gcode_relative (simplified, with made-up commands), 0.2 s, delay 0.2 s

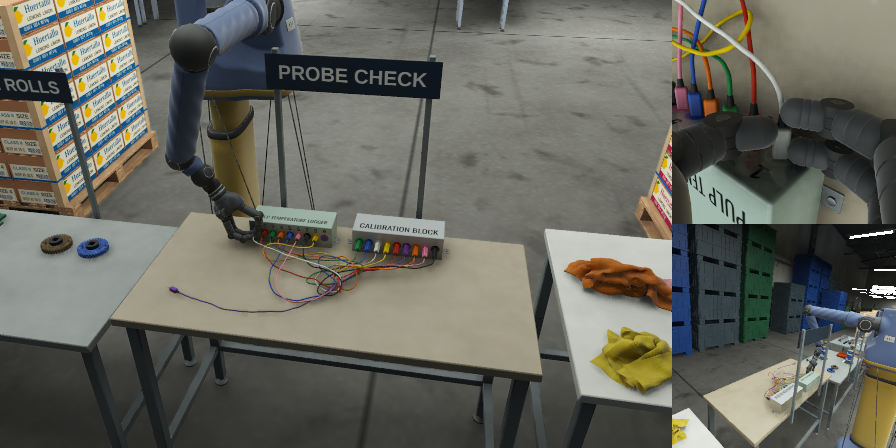R 135 -678 38, 60 -4 -80, -80 3 -60, 4, tips 0 -16 159, 15 7 161, -15 14 160. Base. Camera 648 -2255 1123, -12 83 -54, 99 15 0

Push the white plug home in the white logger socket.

G91 G1 X0.2 Y-0.4 Z-0.4 A0.0 B0.0 C0.0 S26.8
M100 (thumb) 0.0 -1.0 0.6
M100 (index) 0.0 2.8 0.6
M100 (middle) 0.0 1.3 -0.1
